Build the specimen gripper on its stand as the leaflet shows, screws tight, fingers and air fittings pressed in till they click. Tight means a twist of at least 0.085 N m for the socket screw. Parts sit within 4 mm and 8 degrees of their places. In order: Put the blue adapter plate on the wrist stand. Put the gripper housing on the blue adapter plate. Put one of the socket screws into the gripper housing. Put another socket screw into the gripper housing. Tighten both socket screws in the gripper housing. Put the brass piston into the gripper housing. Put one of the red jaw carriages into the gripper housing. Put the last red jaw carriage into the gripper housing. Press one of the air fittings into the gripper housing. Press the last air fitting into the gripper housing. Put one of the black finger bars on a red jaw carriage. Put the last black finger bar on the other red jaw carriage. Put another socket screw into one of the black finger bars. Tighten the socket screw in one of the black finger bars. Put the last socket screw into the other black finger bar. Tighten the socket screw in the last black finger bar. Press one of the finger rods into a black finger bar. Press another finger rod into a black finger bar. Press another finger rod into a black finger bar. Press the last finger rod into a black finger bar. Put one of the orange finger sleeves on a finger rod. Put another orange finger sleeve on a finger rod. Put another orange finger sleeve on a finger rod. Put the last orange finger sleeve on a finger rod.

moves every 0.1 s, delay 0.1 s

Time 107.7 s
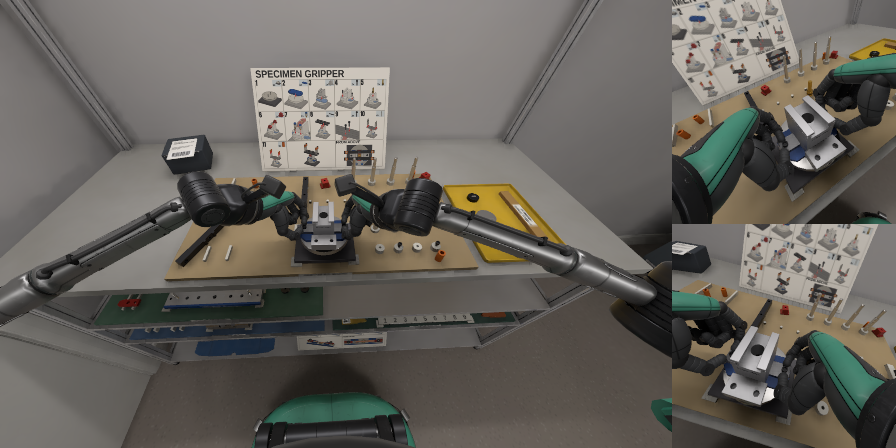C548 R504594331456590496493500600002t518535606i518560607m506543569r490540562l478540555e604565273 L482596331545589495492499400003t517465605i519439608m506456570r490459561l478461556e390565258 E497540

R500499504500456502500 L501498499501455500500
R499498503500465502500t500504501i500500501m500500504r500500504l501499504 L501498500501464500500t500496501i499500500m500500505r500501505l501500503
R499497503500482502500 L500499501501481500500
R499498502
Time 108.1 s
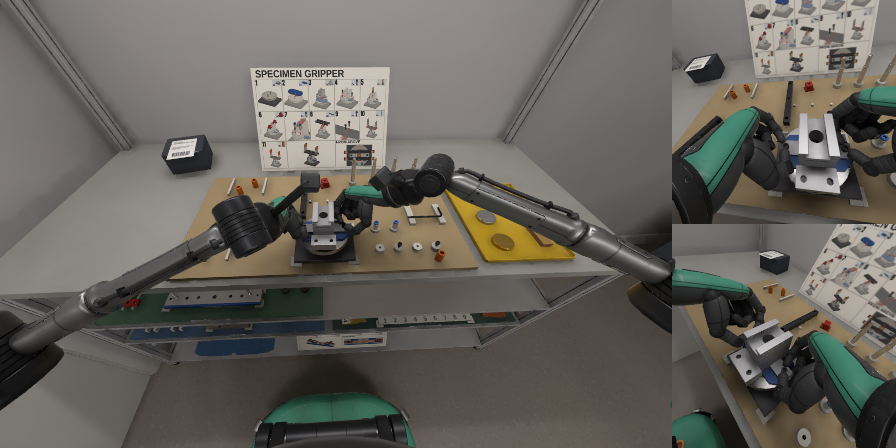C548 R504594331463589473441500581000t518536606i518561608m506543572r490540565l478539558e606559275 L482596331540589521546500411001t517464606i519439608m507457573r490460564l479461558e399575261 E497540

Rt500499499i500498499 Lt501502500
Rt501507495i502491495m500500499r500500498l500500498 Lt501499498i501504498m500500499r500499499
Rt502515489i503484490m500500497r500500497 L500500501500501500500m500500498r500499498l500500499
Rt502515490i502487492r500500497l501500497 Lt500498499m500500497l500500498
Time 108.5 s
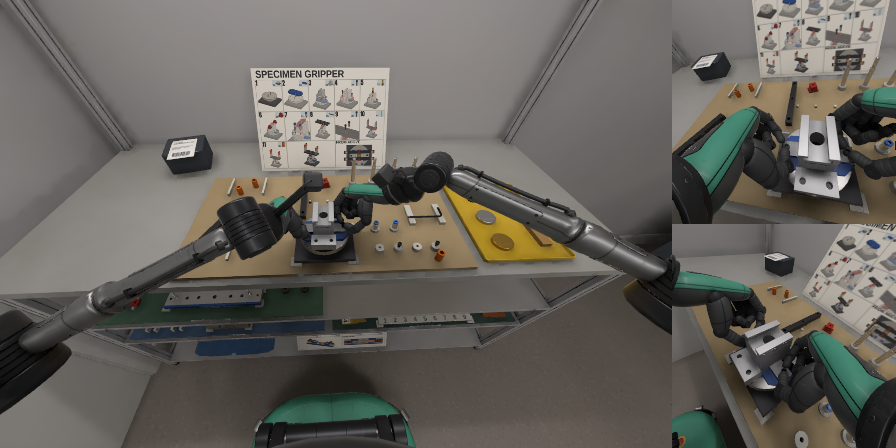C548 R504594332463589473440500580000t518537606i519557606m506543573r490540565l479539559e605559275 L482596331540589522548500412000t518463606i519441607m507457574r490460566l479461559e401576262 E497540

Rt502516490i502486492m500500497r500500497l501501497 Lt500498499r500500498
R500501500500509500500t502517489m500500497r500500497 L499500501500509500500t500497499i500502500
R500501498500525499500t502518488i502484490m500500497r500500497l500500498e505507490 L499500502499525501500t501496499i500502500m500500499l500500499
R501502498500538499500t502519487m500500497r500500497l500500498 L499501503499538501500t501495498i500503499m500500499r500500499
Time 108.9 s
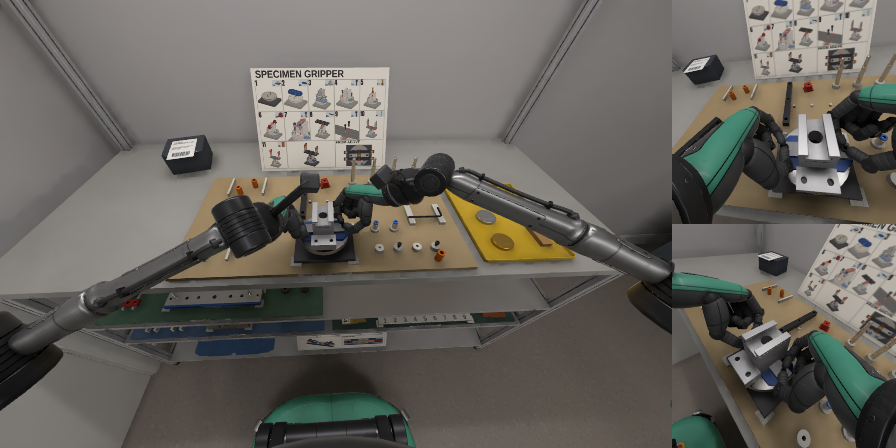C548 R504594332460589476449500586000t519537607i519557607m506543569r490540561l479540555e605559275 L482596331542589517538500408000t518463605i519443606m507457571r490459563l479461557e399575261 E497540

R501502497500544499500 L500501503499545500500i501504498m500500498
R500502497500546499500t501520486i503483489m500500497r500501498l500501498 L500501503500546499500t500494497i501505497r500500499
R500501497500546500500 L501500503500545499500t500494497i501506497l501500499
R500501498501540500500 L501500503500539499500t500493497i501507497r499499499
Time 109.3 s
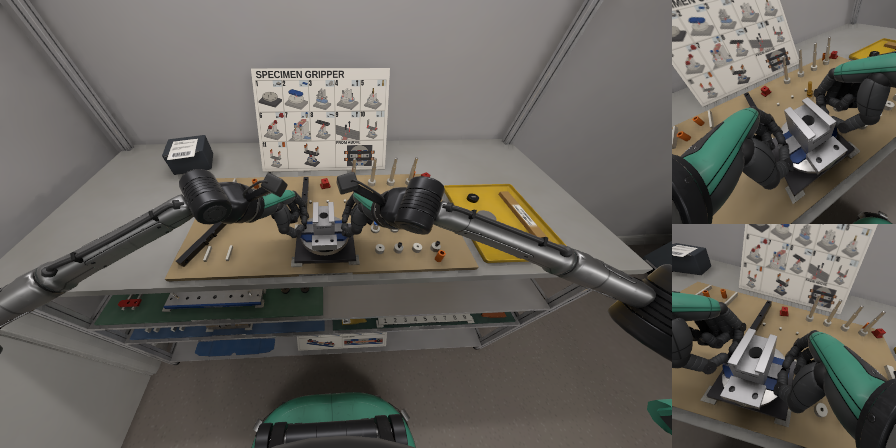C548 R504594332455589505510500599000t519537607i519557607m506543566r490541559l479540553e604565273 L482596332543589488475499403000t518462605i519442607m507456570r490460562l478461557e391566259 E497540

R500501499501524500500t502521485i503482487m500501499r500501499l500501499 L501499502501523498500t501493497i501508496m500500499
R500501499t501515491i501487492 L500499500501508499500t501495498i501505498r500500499
R500501499t500504498i500497498m500500501r500499500l500499500 L500500499t500499499i500501499m500500501r501500500
R500501498t500499500i500501500m500499501r500499501l500499501 L500500498t500501500i500499500m500500501r501501501
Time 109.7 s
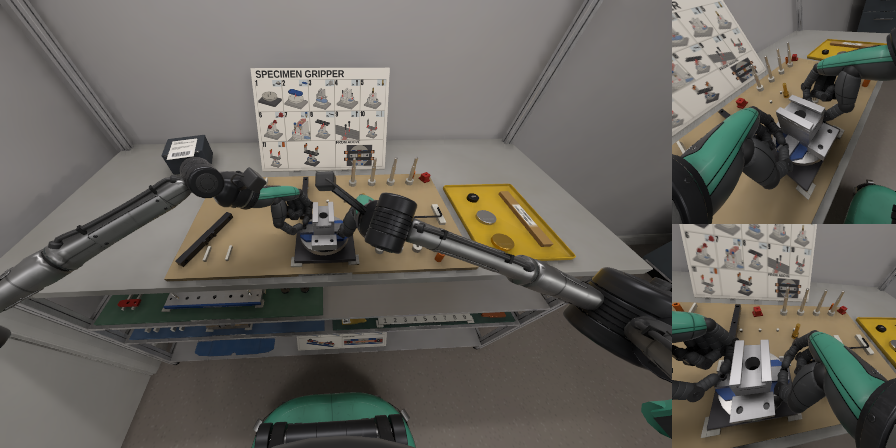C548 R505594332458589518539499592000t519538607i520557607m506544564r490542558l478541552e595572276 L482595331539589477448500414000t517462605i518443607m507456569r490459561l479461556e392564262 E497540

Rt500498500i499502500 Lt500502500i500498500
Rt500497500i500502500
Rt500496500i500502500 Lt500502500
Ri500502500
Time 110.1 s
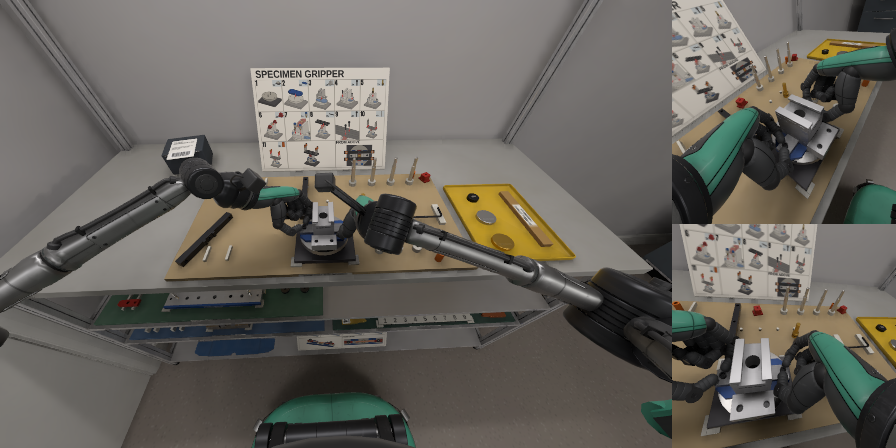C548 R504594331458589518539499592001t519536606i520559607m507543565r490541559l478540553e595572276 L482595331539589477448500414000t517463605i518441607m507456570r491460562l479461556e392564262 E497540

R499500500500501500500 Li500500499
R499499500m500500501r500500501l501500501
Ri499500500m500500505r500500503l500500503
Rt499500500m500500505r500500504
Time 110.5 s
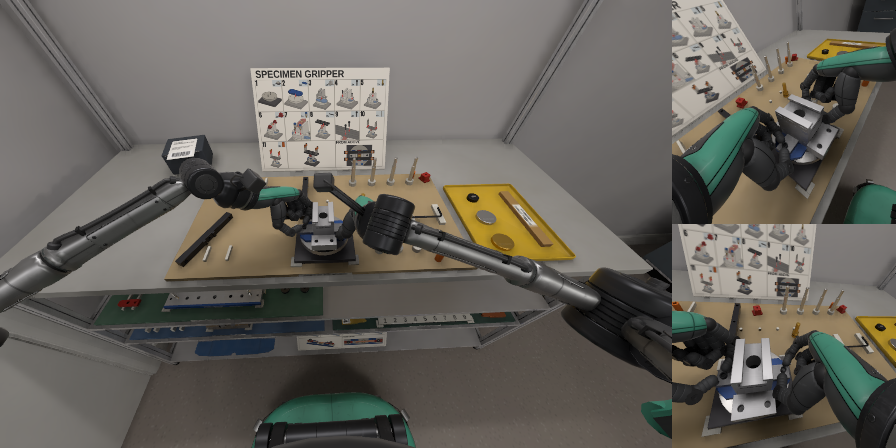C548 R504594331458589518539499592003t519533606i520561607m506543566r490541559l478540554e595572276 L482596331539589477448500414001t517464605i518440606m507456570r491460562l479461556e392564262 E497540

R500499500500495500500m500500505r500500504l500500503 L500500499500495500500
R500500501500478500500m500500504r500500504 L499501498500479500500
R501501502499461500500r500500502l500500502 L500500497500463500500t500501500i500500501m500500501r499500501l500500501e496510485
R502500502499454500500r500500502 L501499496500456500500
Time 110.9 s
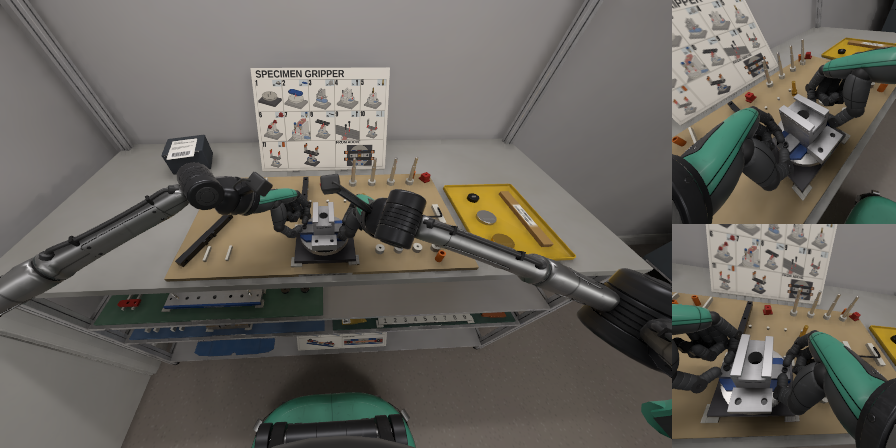C548 R504594331456589508518500598003t518533606i519561607m507543572r490541564l478540557e598570274 L482596331542589485467500406001t517465605i518440606m507456570r491460562l479461556e391564260 E497540

R502499502500454501500i499500500m500501501 L501499497500454500500
R501498503500455502500l501499502e510476505 L501500498500454500500
R500498504500458502500t500502500i499500500 L501499499501457500500t500499501i499499500m499500504r500500503l500500503
R499498504500474502500t500504500 L501499500501473500500t500496501
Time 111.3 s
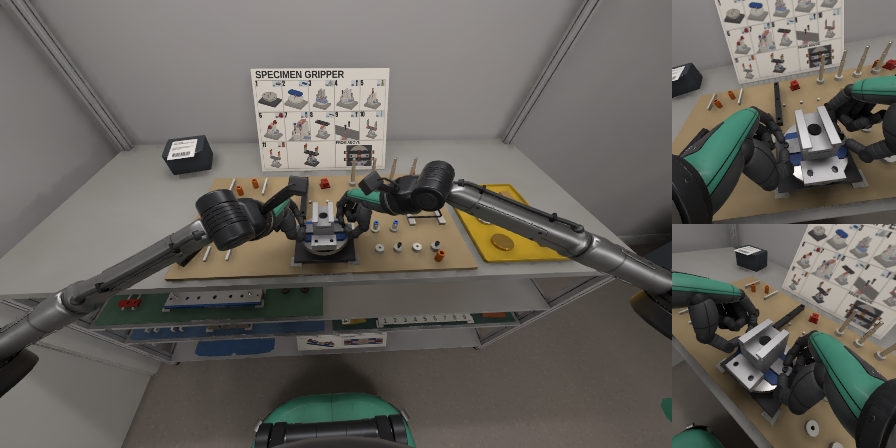C548 R504594331460589479453500588004t518533606i518561607m507544574r490541566l479540559e607560273 L482596331543589514533499406002t517465605i518440607m507457571r490460563l479461557e395573259 E497540

R498498502500490502500t500504500 L500499501500490500500m500500503
R499499501
Rt500501499i500497499 Lt501498498i501504498m500500499r500500499
R500500500500501500500t501510493i502488494m500500498r500500498l500500498 Lm500500498r500500498l500500499
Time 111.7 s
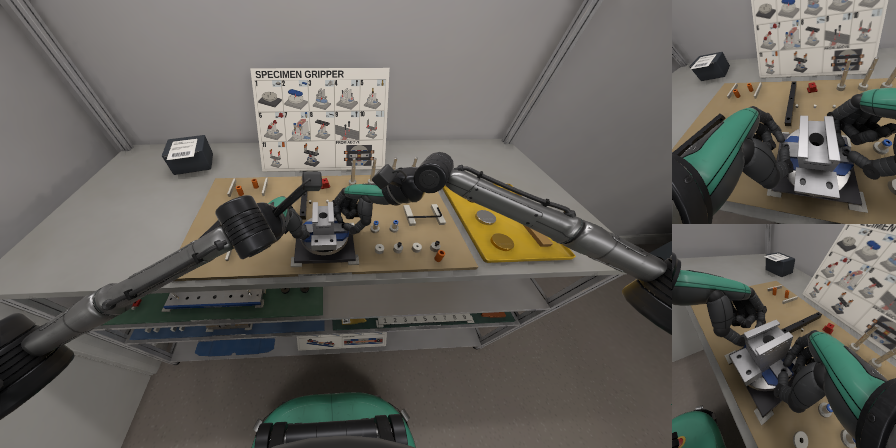C548 R504594332463589473440499580001t517536607i518561608m507544574r491540566l479539560e605559276 L482595331540589522548500412000t517463607i518439608m506457574r490460566l479461560e401577261 E497540

Rt503518487i504481488m500500497r500500497 Lt501498498i501504499m500500498l500500498
Rt503521485i504482488m500500497l501500497 Lt501497498i500503499m500500498r500499498
R499500500500502500500t503522484i504481487m500500497r499500497 L499500501500503500500t501495498i500503499m500500498r500499498l501500498
R500500499500516499500t502523484m500500497r499500497l501500498e503504494 L499500502500517500500t501494497i500503499
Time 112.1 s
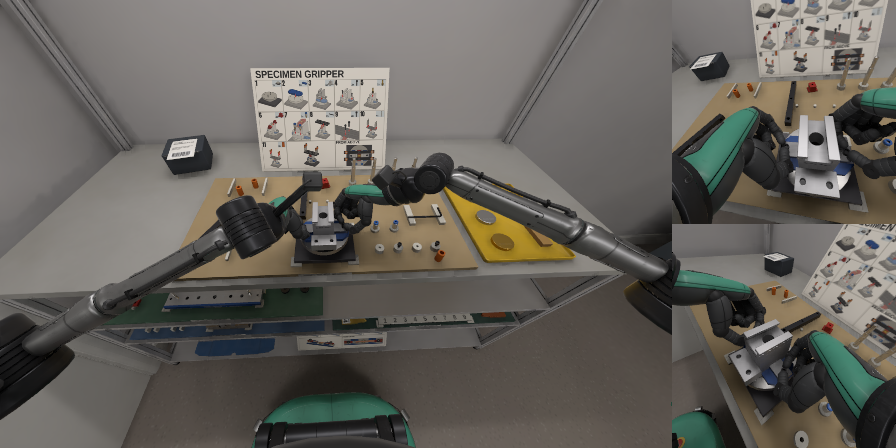C548 R504594332462589473441499580000t518537606i519557606m507544571r491540563l479539557e605559275 L482596331540589521547500412000t517463605i519443606m506457571r490459564l478461558e401577261 E497540

R500501498500533499500m500500497r500500497l500500498 L500501503500533500500i501503499m500499499r500500498
R500501498500542499500i504480486m500500497r500500497l500500498e499515491 L500501503500542500500t501493497i501504499m500499499l500500499
R500501498500546500500 L500501503500546500500i501505498
R500501498500547500500t503522483m500500497r500501497l500501498 L501501503500547500500t501492496i501506497m500500499
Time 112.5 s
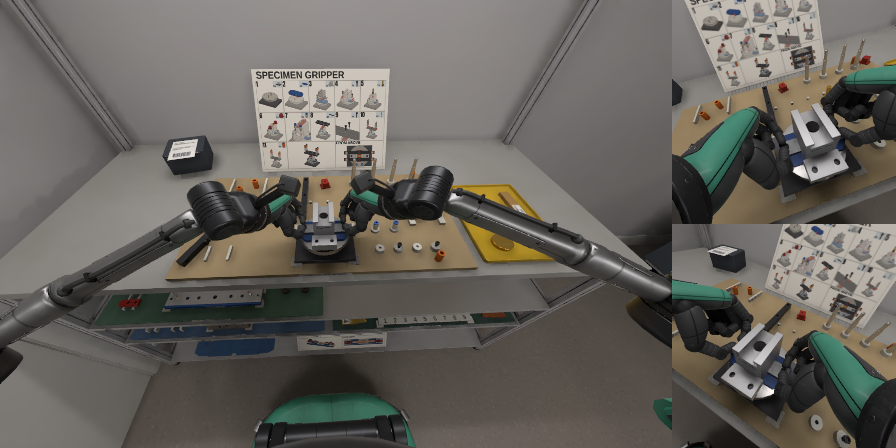C548 R504594332455589493485500599000t518538607i519557607m507544567r490540560l479539554e606562272 L482596332545589499500500400000t517462605i519443606m506456570r490459562l479460556e393570258 E497540

R500501498501546500500 L501501503500545499500t501491496i501507497l500499499
R500501498501532500500 L501500502500531499500i501508497m500500499r500499499
R500501499500514500500t502520485i503483488m500501498l500501499 L501500501500513499500i501507497
R500501499t501509495i502492496m500501500l500500499 L501500499t500497498i500503498r499500500
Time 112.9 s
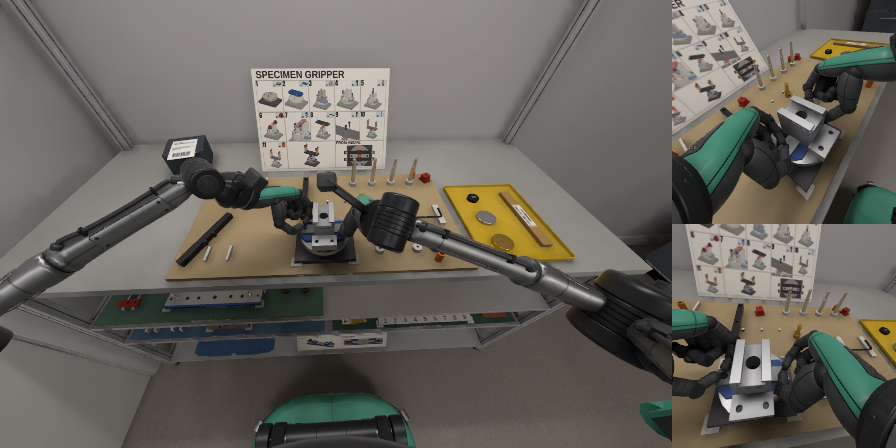C548 R505594332458589518538499593000t518538607i519557607m507544564r490541557l479540553e596572275 L482595332539589477449500414000t517462606i519443607m506456569r490459561l478460555e393565262 E497540

R500500498500501500500t500499500i499500500m500500501r500500501l500500501 L500501498500501500500t500500499i500499499m500500501r500501501l500501501
R499500498i500501500 Lt500502499i500498499
Rt500497500i499502500e500498502 L500501498500501500500t500503500i500498500
Rt500496500i500502499
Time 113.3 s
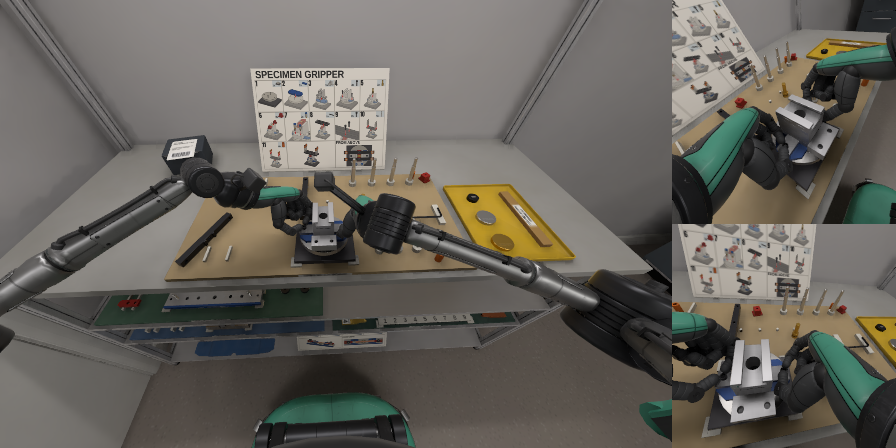C548 R504594332458589518539500592000t518537607i519558607m507544565r490541558l478541553e594573275 L482596331539589476448500415000t517463605i519442606m506456570r490460562l478460556e392565262 E497540

Ri499502500 L500499499500499500500
R501500501500486500500i499502500 L499500499500485500500
R501500502500467500500t500498500m500499502r500500501l500499501 L499501498500467500500
R501500502500456500500i500500501m500499504r500500502l501499502 L500500496500457500500t500501500m500500501r500500501
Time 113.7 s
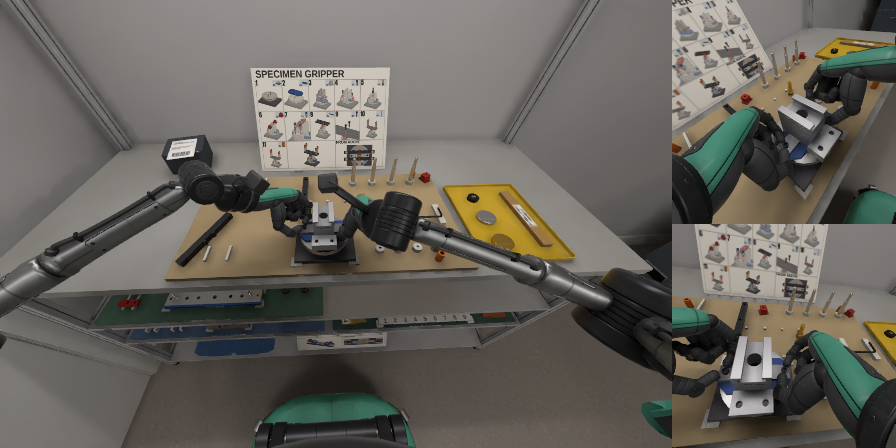C548 R504594331456589512525500597004t518534606i518561607m507544565r490541558l478541553e597571275 L482596331542589482461499408002t517465605i519440606m506456570r490460562l478461556e392565260 E497540

R501499502500453501500t499499500m500500506l501498503 L502498496501454500500
R501499503500454501500t499500500m500500505r500500502 L501498498501454500500
R501499504500456501500r500500502l500500502 L501499499501455500500
R500498504500466502500t500505500m500500504r500499505l500500504 L501499499501466500500t501496501i500498501m500500504r500500503l501500503
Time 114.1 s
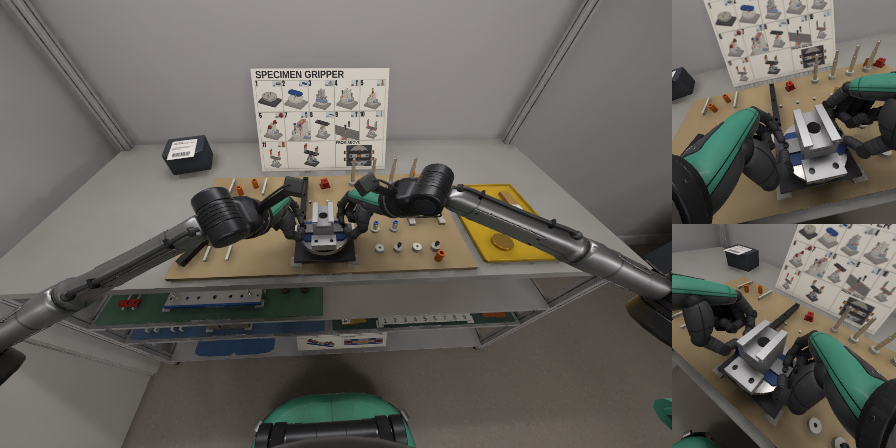C548 R504595331459589482459500591004t518533606i518561608m507543571r490541561l479539556e606562272 L482596331544589512527500404002t517465605i519440607m506456570r490460563l478461556e394571258 E497540

R499498503500483502500i500501500 L501498500500483500500i499498501
R499498502500496501500l500500502 L500500501r500500503
Rt500497500i500499500 L499500501t500503500
Rt501506495i501491495m500500498r500500499l500501499 L499500501500501501500t501499498i501504498m500500499r500500499
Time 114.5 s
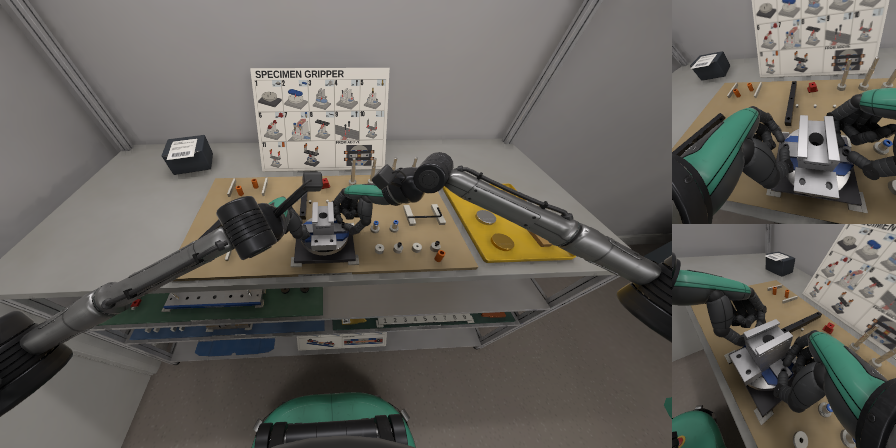C548 R504594332463589473440499580001t518536607i518561608m507543575r490540565l479539560e604561275 L482596331540589522548500412001t517463606i518438608m506456574r490460566l479461559e401576262 E497540

R500501500t502516490i503483490m500500497r500500497l501500497 Lm500500498l500500499
R500501500500501500500t503522485i505480486m500500497l501500497 L500500500500501500500t501497499m500500497r500500498l500500498
Ri504482488m500500497r500500497l501500497 Lt500496498i500503499r500500498
R500501500500510499500t503522485i504481487m500500497r500500497l501500497 L500500501500510500500t500495498m500500498r500499498l500500498
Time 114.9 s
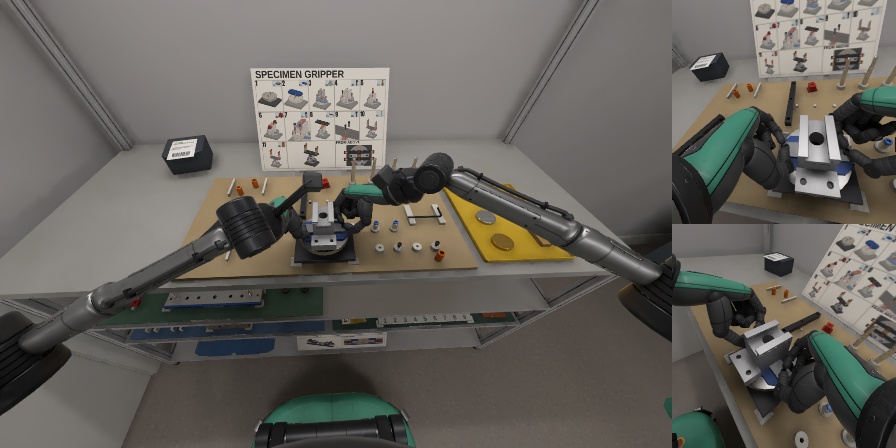C548 R504594332463589473441499580000t518537605i519557606m507544572r491540563l479539557e605561275 L482596331540589521547500412000t518463605i519442606m507456572r490460564l479461558e401576262 E497540

R501501499500527499500m500500497 L500501503500527500500t500495498i500503500
R501502498500539499500i504480486m500500497r500500497l500500498 L499501503499539500500t501494498i501503499m500500499r500499499e471475489
R500502497500544500500t502522484m500500497l500500498 L499501503499545500500i501505498m500500499r500500499
R500502497500546500500 L500500503500546500500t501493497i501506497
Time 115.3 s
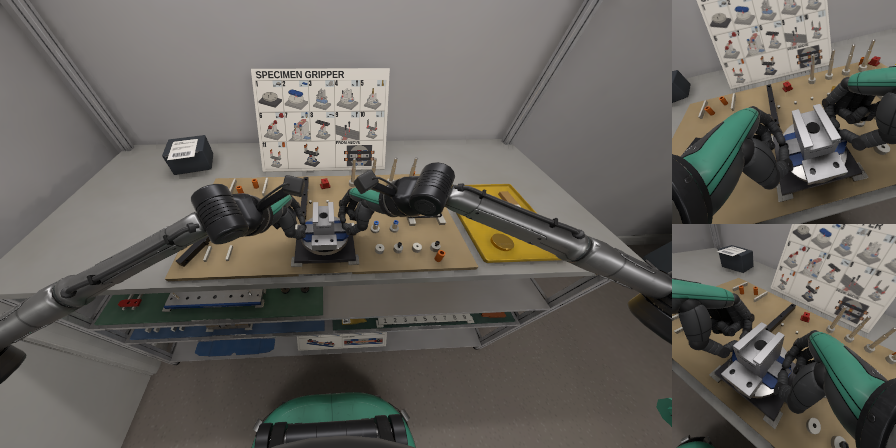C548 R504594332456589490478500598000t519537606i519557607m507544568r491540559l479539554e607561273 L482596332545590502507499400000t518462605i519442607m507456570r490459562l479461556e394570259 E497540

R500502497500546500500m500500497r499501498l500501498e473522512 L501500504500545499500t501493497i501507497m500500499r499500499l500499499
R500501498500539500500 L501500503501538498500t501492496i501508496
R500501499501522500500 L501499502501521498500m500500499r500500499
R500501499t501514491i502487492 Lt501495497i501505497
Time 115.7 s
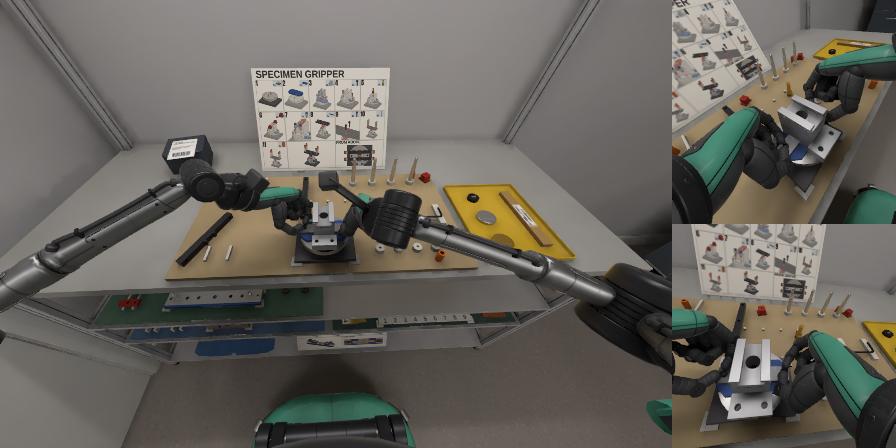C548 R505594332458589517537500593000t519537606i519556607m507544564r490540557l479540552e597570276 L482596332540589477450500413000t517462605i519443607m507456569r490459561l478460555e392564261 E497540

R500501498500501500500t500503499i500498499m500500501r500500501 L500499499500501500500t500499500i500501500m500500501r500500501
R499501498t500499500i500501500l500499501 Lt500501500i500499500m500500501r500500501
Rt500498500i500502500 L500500498t500502500i500498500
Rt500497500i500502500 Lt500503500
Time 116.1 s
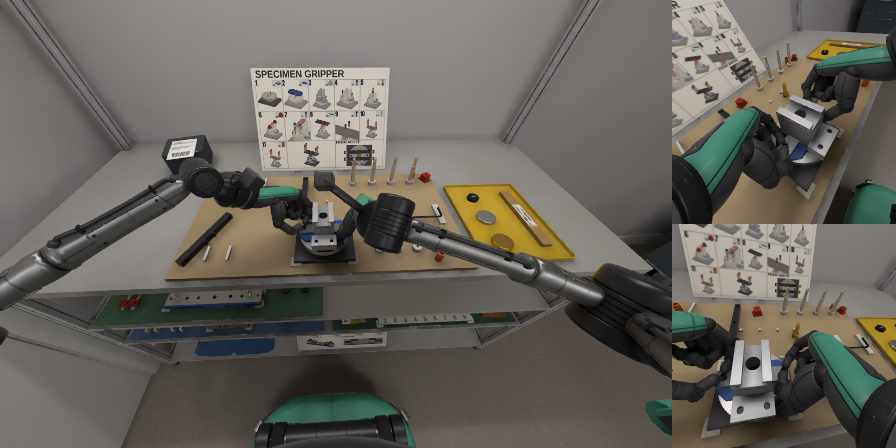C548 R504594332458589518539499592000t519537606i519557607m507544565r490540558l479540552e595571276 L482595331539589476448500415000t517462605i518442607m507456569r490459562l478460555e392564262 E497540

R500500499t500496500i500502500 Lt500502500
Ri500502500 Li500499500
R500500500500493500500 L499500500500493500500
R500500501500476500500m500500502r500500501l501500501 L499501498500477501500e495505488
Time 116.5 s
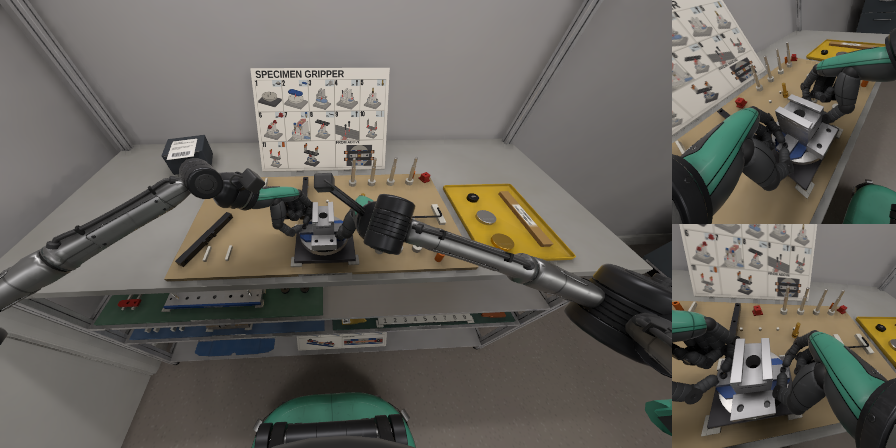C548 R504594331458589518538499593003t519533606i519560607m507544565r490540558l478539553e595571276 L482596331540589477449500414001t517464605i519440607m507456570r490459562l478460555e392564262 E497540

R501500502499462500500i499500500m500500504r500500502l501500502 L500500496500462501500t500501500m500500502r500500501l500500501e498514485
R501499502499455501500t499500500 L501499496500455500500t500502500m500500503r500500502l501501503e506519490
R501499502500453501500m500500503r500500502l500500502 L502499498501454500500t500502501
R501499503500455502500r500500502e508478504 L501499499501455500500l500500501
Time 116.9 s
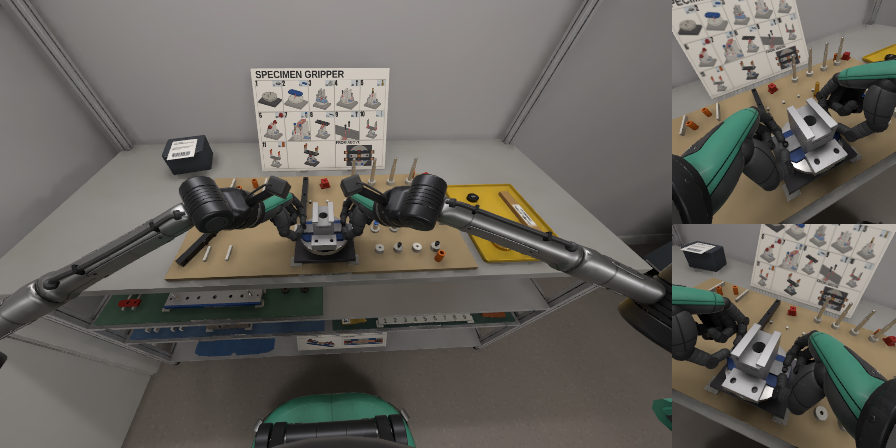C548 R504595331456589492483501598004t518533606i518561607m507544569r490540560l479539555e605564273 L482596331545589500502499400003t517466605i518439607m507456572r490459563l479460557e391568257 E497540

R500498504500460502500t500502501i500501501m499500505r500500506l500500505 L501499499501458500500t500498501i499502501m499500502r500501502l500500502
R499497504500475502500t500505501 L500499500501474500500t500495500i500504501
R498498502 L500499501i500504500
Li501505500m500500501
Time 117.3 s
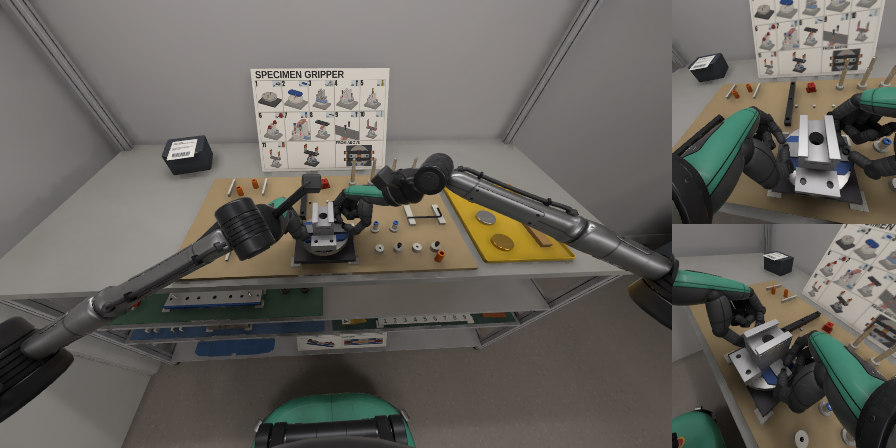C548 R504594332463589473440500580001t518536607i518562608m506543574r490540566l479539559e605558275 L482596331540589522547500412000t517464606i518442608m506456574r490460566l479461560e401577260 E497540

R499500500t500502497i501495498 Lt501502500i501505500
Rt501511492i502486493m500500498r500500497l500500498 Li501505500
Rt503519486i504480487m500500497l501500497 Lt501497497i501504497
R500500500500501500500t503521485i504482488m500500497r500500497 Lt501487492i502512491m500500497r500499498l500500498
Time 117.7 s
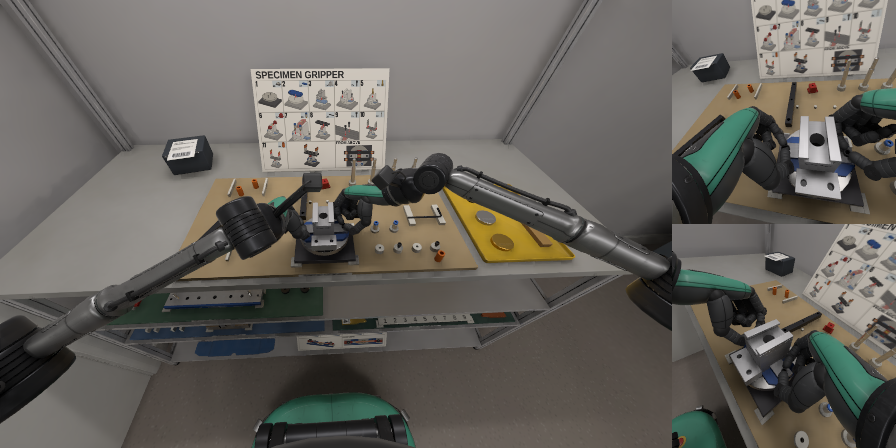C548 R504594332463589473440500580000t518537606i519557606m506543573r490540565l479539559e605558276 L481596332540589522547501412000t518465607i519446609m506457574r490460566l479461560e402578261 E497540

R500500500500504500500t503523484i504481487m500500497r500500497l501501497 L501500500500504500500t503478486i504518485r500500497
R500501499500518499500m500500497r500500497e504507492 L500501501499518500500t503476484i504521482m500500497r500500497l501500497
R501501498500534499500t503523483m500500497r500500497l500500498 L500501502499534500500t504476484i505522482m500500497r500500497
R501502498500543499500i504480486m500500497r500500497l500500498 L500502502500543500500m500500497r500500497l501499498
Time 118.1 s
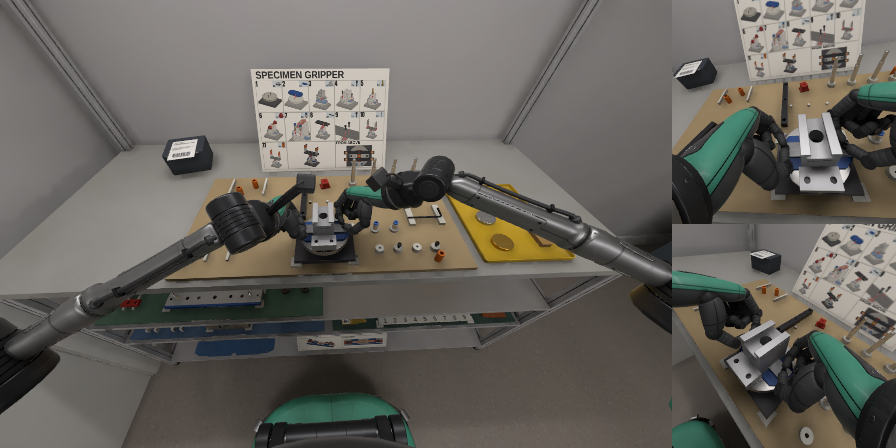C548 R504594332459589480456500590000t518537607i519557607m506543569r490540561l479540555e606559274 L482596332543589513530500405000t517464606i519445608m506456571r490460563l479460557e399576260 E497540

R500502497500546500500 L501502501500546500500m500500497r500500497l500500498
R500501497501547500500m500500497r500501497l500501498 L501502501500546500500m500500497r500500497l500500498
R500501498501545500500 L501502501500544500500
R500501498500530500500 L501501500500530499500m500500497r500499497l500499498
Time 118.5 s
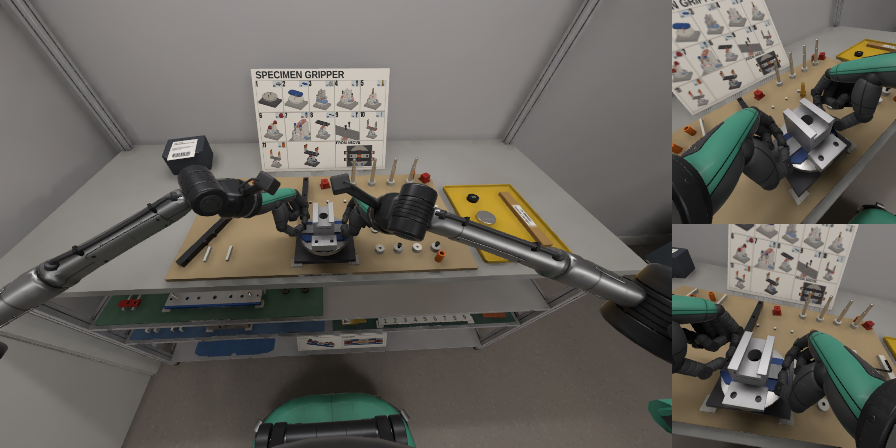C548 R504594332455589510521500598000t518537607i519557607m506544565r490541558l479540553e602566274 L482595332542589484465500406000t517464606i519445608m506456567r490460559l479460554e391567259 E497540

R501501499500513500500t502519486i503483488m500501499r500501499l500501499 Lt503480487i504519486r500499498l500500498
R500501499t501508495i501493496r499500500l500500499 L500501497501503500500t501492496i502508496m501500500r499500500l501500500
R500501498t500499500i500501500m500500501r500500501l500500501 L499501496t500501500i500500499m500500502r500501502l500500501
Lt500502500i499499500
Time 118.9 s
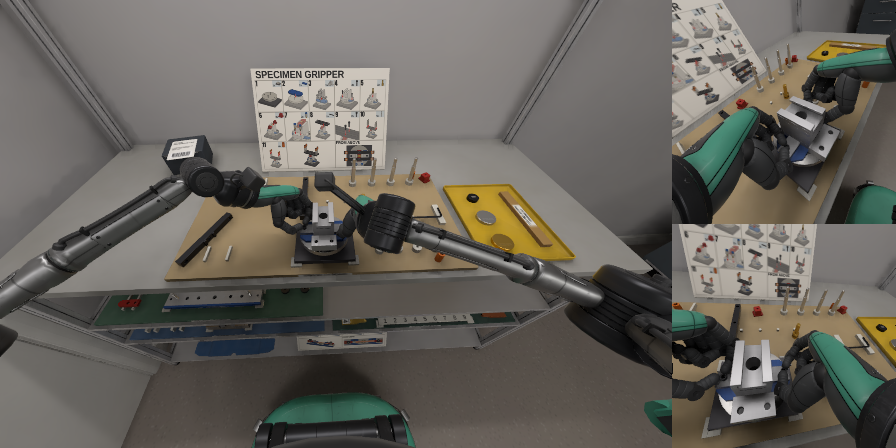C548 R504594332458589518539500592000t518537607i519557607m506544564r490541557l478541552e595571276 L482595332539589477448501415000t517463606i520445609m507456565r490460558l479460553e393565262 E497540

R500500498500501500500t500497500i500502500 Lt500504500i499499499l500500501
Rt500497500i500503500 Lt500504500i500499499
R500500499500498500500t500497500 L500502498499499501500t500504500i500497499
R500500501500483500500i500502500 L499502498499484501500t500502500
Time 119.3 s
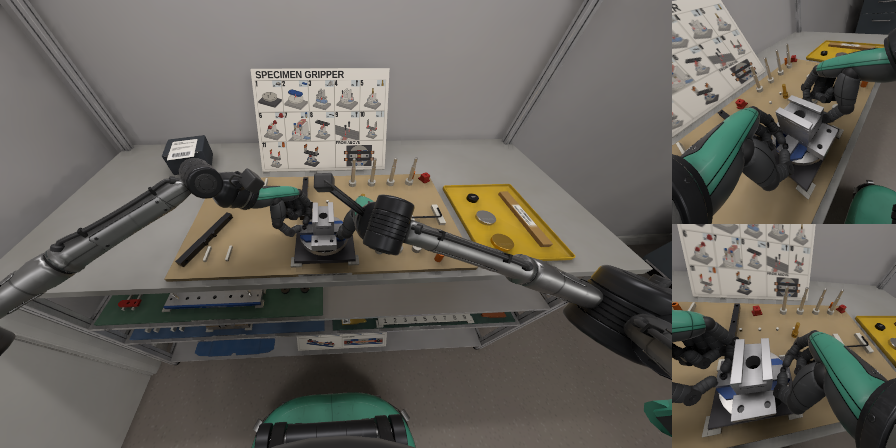C548 R504594331458589518539500592002t518535607i519560607m506544565r490541558l478541553e595571276 L482595331539589477448501415003t517466606i518441608m506456567r491460559l478460554e392565261 E497540

R501500502500466500500t500498500 L499502497500466500500i499498500
R501500501499456500500i499500500m500500502r500499502l500499501e531473489 L500500496500456500500
R501499502499453500500m500499503l501499502 L502499496500454500500
R501499504500454501500 L502499499501454500500i500501500
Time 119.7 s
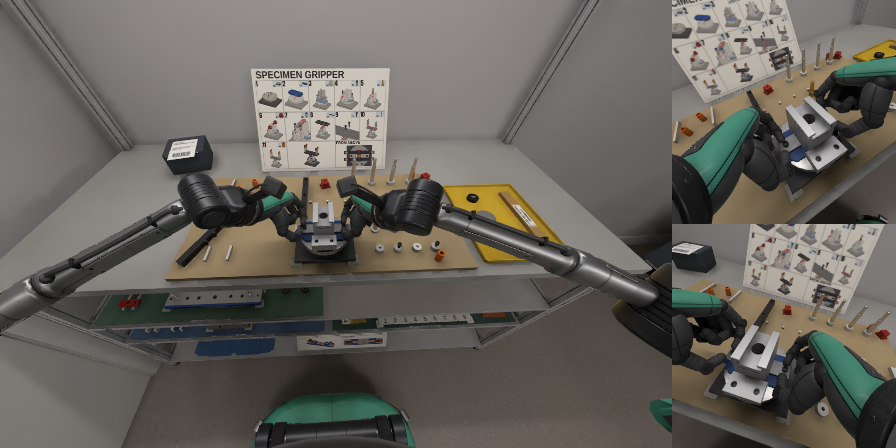C548 R504595331456590495490501599005t519533606i518561607m506544566r490541559l478540553e604565273 L482596331545589497495499400005t517468606i518439608m506456567r491460559l478460554e390567258 E497540

R500499504500456502500t499501500i500501501m500500504r500500504l500499503 L501499500501455500500t501500500i500501500m500500504r500500503l500501503
R500498504500468502500t499506498i500496499m500501506r500500506l500499505 L500498500501467500500t501495500i500500499m500500507r499500507l500501505
R499498503500485502500t500516492i502488494m500501503r499500502l500500502 L500499500500485500500i500499500
Rt502525484i504481487m500501498r499501498l501501498 L500500501e503499504
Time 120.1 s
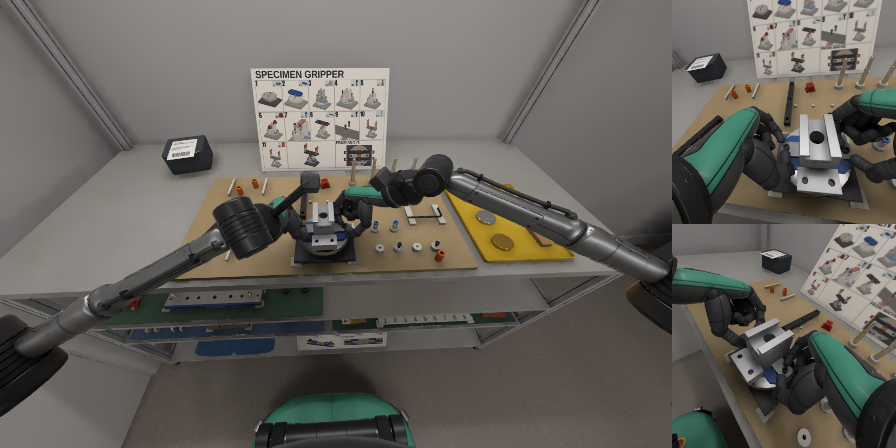C548 R504594331463589473441500580004t519532608i518560607m506543572r491540564l479539558e605559275 L482596331540589522547500412003t518466606i518439608m506457572r490460564l478461558e400576261 E497540

Rt502526482i504480486m500500497r500500497l501501497 L500500501500500501500
Rt502527482i505480486m500500497r500500497l501501498 Lt500502500m500500501
Ri504480486m500500497r500500497l500500498 Lt500498498i501505498m500500499r500499499
R500499501t501519487i504481486m500500497l500500498 Lt501491494i502512494m500500497r500500497l501500498
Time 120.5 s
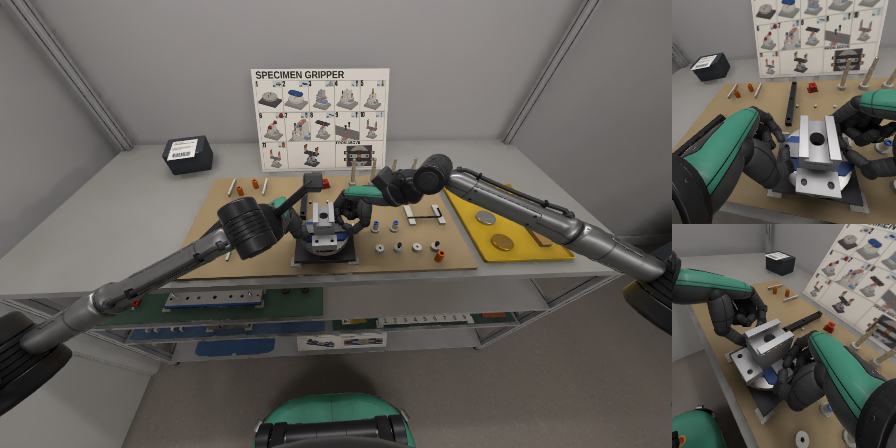C548 R504594332463589472440500580000t520539604i519558606m506544569r490540561l479540555e605559275 L482596332540589522548500412002t518464606i518439608m506456574r490460566l478461559e401576262 E497540

R500500500m500500497r500501497l500500498 Lt501492495i502509495
Rt501514490i504483489m500500497l500501498 Lt501490495i501506497m500500497r500500497l501500497
Rt497494504i499503503m500500505r500500505l500499504 Lt501490496i500503500m500500497r500499497
R501501499t497496504i499502503m500500509r500499508l500498507 Li500503500l500499498
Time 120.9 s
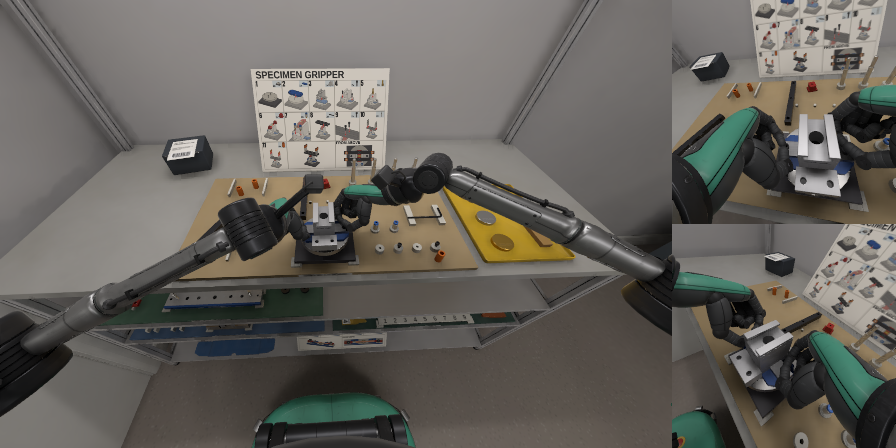C548 R504594332463589473440499580000t520545602i519555605m506544565r490541558l478541553e605559276 L482596331540589521547500412000t517462605i520449603m506456570r490460563l479461557e401576262 E497540

R501501500501500500500t499504499i501494498m500500507r500500505l501499505 L499499502t502489495i501505499m500500498r500499498
Rt501513492i504483489m500501500r500501499l501501499 Lt502488493i501506497l500499499
Rt502518487i505479485m500500497r500500497l501501497 Lt502487493i501507497r500499499
Rt502518486m500500497r500500497 Lt502486492i501508496r500499499l500500499
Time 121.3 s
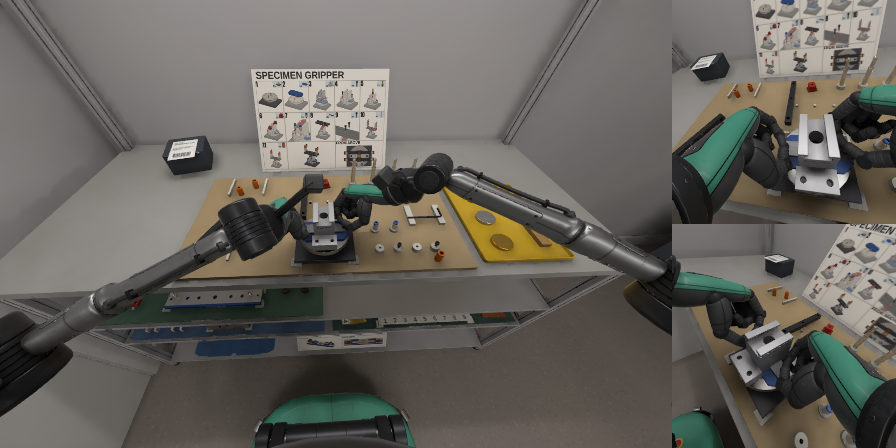C548 R504594332463589474440498580000t519545604i519556607m506544571r490541563l479540557e605559276 L482596331540589522547500412000t517461606i520450605m506456568r490459561l478460555e401576262 E497540

Rt502519486i505480486m500500497r500500497l500500498 Lt502485492m500500499
Rm500500497l500500498 Lt502484491i501509495r500500499
R500500501500500500500m500500497r500500497l500500498 L500500501t503483490i502510494
Rt503519485i505479485m500500497l500501498 Lt503482489i502511493m500499499r500500499l501500499
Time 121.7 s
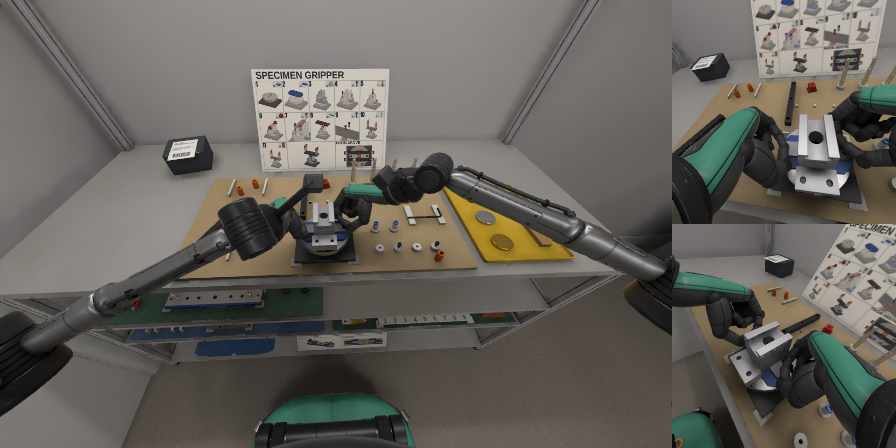C548 R504594332463589474440498580000t519546604i519555607m506544567r490541560l479540554e605559276 L482596331540589522547500412000t517460606i520450606m506456567r490458559l478460554e401576262 E497540

Rm500500497r500501497l500501498 L500501501i502512492
R500501500t503520484l500501498 Lt504481488i503513491
Rm500501498 Lm500500499l500499499
Rr499501499
R501503498t501512490i503486490m500500502r500500502l500500501 L500503503t503488492i502508494m500500502r500500501l500500501
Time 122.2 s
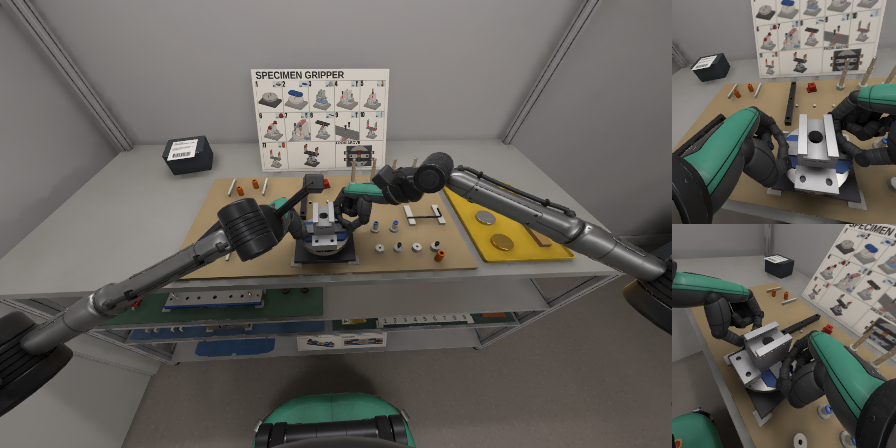C548 R504593333462589474440498580000t519545605i519555607m506544563r490542556l478541551e605559276 L482596331540589522547501412000t517459606i519449606m507456566r490458559l478459553e401576262 E497540

R502504497499500499500t499498499i501498498m500500506r500499506l500499503 L500503504499501500500t502500498i500497499r500502503l501501504
Rt498488503i499505501m500498508r500499505l501498507 L499503504t501507500i499490501m500501507r500501507l500501503
R501504498t498496502i499501501m500499508r500499507l501498507 Lt501502501i500500502m500501507r500501506l500501505
R501503499t499506498i501491496m500500504r500500503l500499503 L500502503500499500500t501490496i501508498m500500504r500500502l500501503
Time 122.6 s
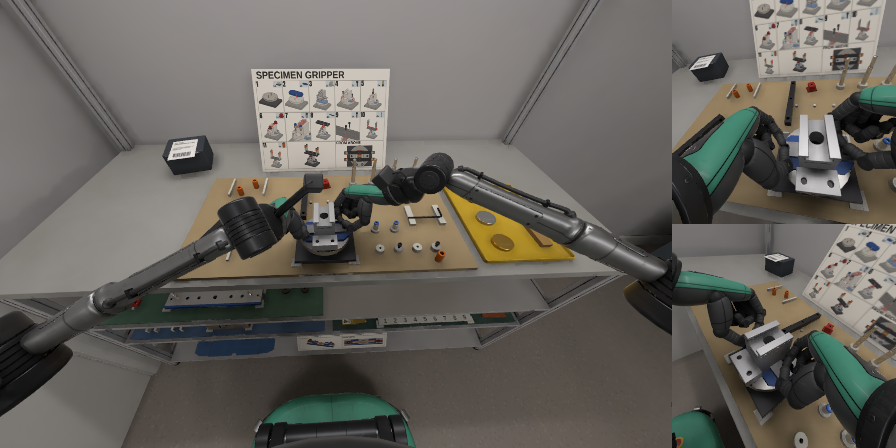C548 R504594332463589473440499580000t520544603i519557607m506543570r490541562l479539556e605559275 L482596332540589521547500412000t518464606i519444606m507456571r490460564l478460556e401576262 E497540

R501503500t501515492i504482489m500501499r500500499l500501499 L500501502t501488495m500500499r500499498l501500500
Rt502519487i505478484m500500497l501500497 Lt502489495m500500497r500500497
Rm500500497r500500497l501501497 Lm500500497r500500497l500500498
Rm500500497r500500497 Lt502488494r500499498l500500498
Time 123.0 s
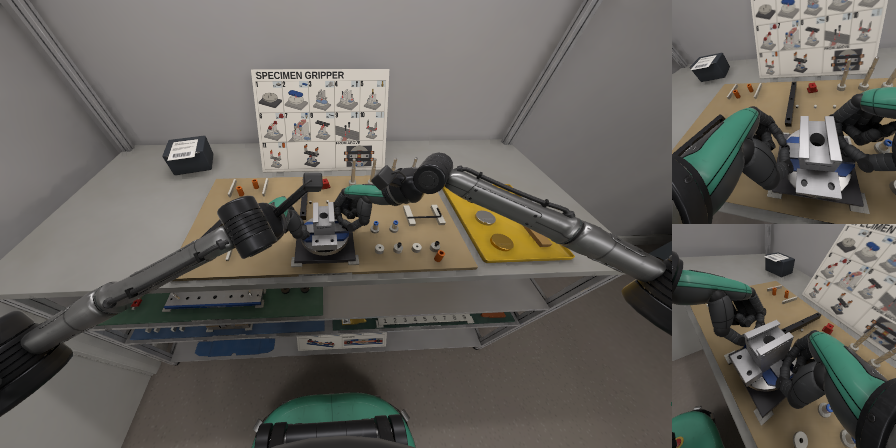C548 R504594332463589474440499580000t520546604i519556607m507543570r490541562l479539556e605559276 L482596332540589522547500412000t517464607i519445608m507456571r490460563l479460557e401576262 E497540

Ri505479485m500500497l500500498 Li502510494m500500498
Rt502519485m500500497r500500497l500500498
R501504499499505500500m500500497l500500498 L500502502499505500500t502486493i502511493r500500499
R502505498499520499500m500500497r500501498l500501498e504508490 L501502503499520500500
